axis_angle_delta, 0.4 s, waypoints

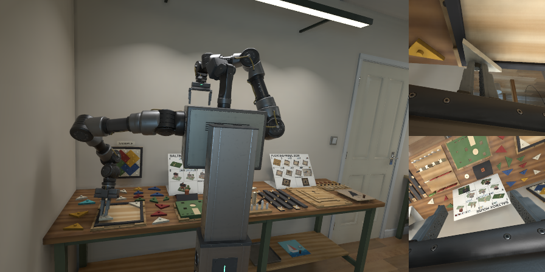R 381 66 1452, 0 0 -100, 0 100 0, 110. L 158 546 861, -41 4 -91, -10 -99 0, 10. Base. Camera -903 260 1434, 97 -18 -14, -17 -98 8

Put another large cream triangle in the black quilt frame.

right position: 0.0 0.0 0.0
left position: 0.0 0.0 -0.1; rotation: 0.15 -0.48 0.87 0.3; gripper: 0.0
base: 0.0 0.0 0.0
